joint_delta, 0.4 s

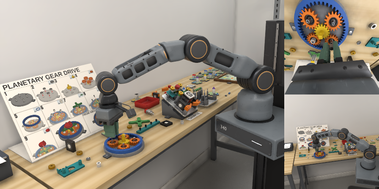R joints 11 55 56 0 69 42, 652 -121 65, 0 -1 -100, 80 60 -1, 13. Torso joints 475. Base. Camera 951 747 482, -43 -86 -29, -88 46 -7

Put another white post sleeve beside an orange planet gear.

R500502504500492500493 B500500500
